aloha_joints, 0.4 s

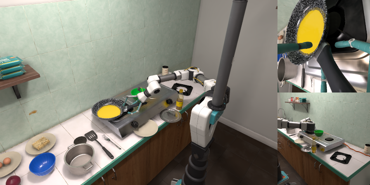R joints 82 43 -86 107 -120 44 29, 623 36 144, 55 52 -65, -47 -45 -76, 64, tips 0 -38 189, 33 19 189, -33 19 189. Torso joints 375. Base. Camera -238 836 1040, 57 -63 -54, -75 -67 -1
[1.433, 0.754, -1.500, 1.865, -2.087, 0.774, 0.512, 0.36, 0.000, -0.038, 0.189, 0.033, 0.019, 0.189, -0.033, 0.019, 0.189, 0.375, 0.000, 0.000, 0.000]

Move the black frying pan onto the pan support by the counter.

[1.398, 0.754, -1.494, 1.858, -2.133, 0.718, 0.517, 0.36, 0.000, -0.038, 0.189, 0.033, 0.019, 0.189, -0.033, 0.019, 0.189, 0.375, 0.000, 0.000, 0.000]
